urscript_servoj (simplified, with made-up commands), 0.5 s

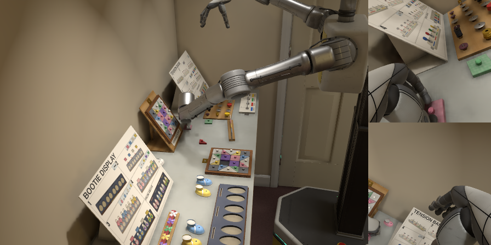R joints 103 43 -55 88 -109 98 -116, 625 -12 518, 5 0 -100, 100 0 5, 104, tips 9 -10 133, 25 112 135, 7 113 135, -11 113 131. L joints 71 36 -108 52 -19 26 102, 753 111 16, 3 -5 -100, -50 87 -6, 10, tips 17 -32 122, 18 -70 124, 7 -47 80, -11 -44 71. Torso joints 768. Camera 194 1583 880, 32 -82 -47, -94 -33 -6
right: servoj([1.7948, 0.7459, -0.9637, 1.5437, -1.9107, 1.7149, -2.0328])
right: rq_move(0)
right: set_thumb([0.009, -0.010, 0.133])
right: set_index([0.025, 0.112, 0.135])
right: set_middle([0.007, 0.113, 0.135])
right: set_ring([-0.011, 0.113, 0.131])
left: servoj([1.2415, 0.6224, -1.8783, 0.9074, -0.3294, 0.4578, 1.7815])
left: rq_move(231)
left: set_thumb([0.017, -0.032, 0.122])
left: set_index([0.018, -0.070, 0.124])
left: set_middle([0.007, -0.047, 0.080])
left: set_ring([-0.011, -0.044, 0.071])
set_torso([0.768])

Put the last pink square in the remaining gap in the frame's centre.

right: servoj([1.7943, 0.7449, -0.9642, 1.5415, -1.9111, 1.7139, -2.0343])
left: servoj([1.2283, 0.6115, -1.8725, 0.8874, -0.3253, 0.4605, 1.7675])
left: rq_move(255)
left: set_thumb([0.018, -0.041, 0.122])
left: set_index([0.019, -0.061, 0.124])
left: set_middle([0.006, -0.047, 0.080])
